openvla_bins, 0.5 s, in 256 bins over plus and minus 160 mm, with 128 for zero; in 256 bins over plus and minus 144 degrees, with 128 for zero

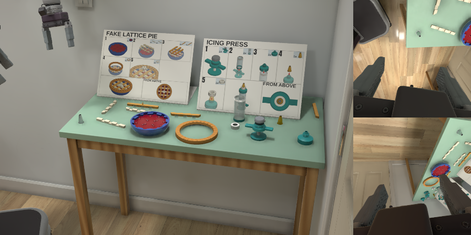R -531 -140 1408, 48 70 52, -9 -56 83, 94. L -455 -283 1795, 13 97 19, 91 -4 -42, 94. Base. Camera 1679, -2 -88 -47

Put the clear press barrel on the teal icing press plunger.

128 128 128 128 128 128 255 128 128 128 128 128 128 255 152 3 132
